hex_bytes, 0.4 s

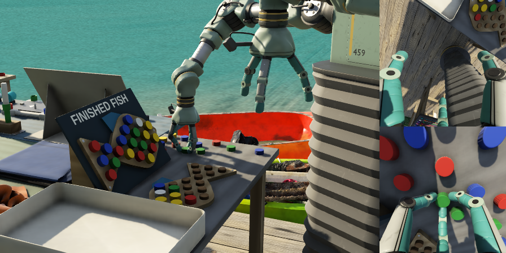R -20 583 1633, -1 100 0, 100 1 9, 27, tips 0 -21 147, 19 11 147, -18 11 147. L 169 261 1041, 0 100 0, -58 0 81, 142, tips 0 82 147, 71 -41 147, -71 -41 147. Base. Camera 601, 0 30 95, 100 1 0

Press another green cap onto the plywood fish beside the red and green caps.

66081969D7FD7FF7F2F188009007646B27426FF94C743700800800800800800800000800800800800800800800800800800800800
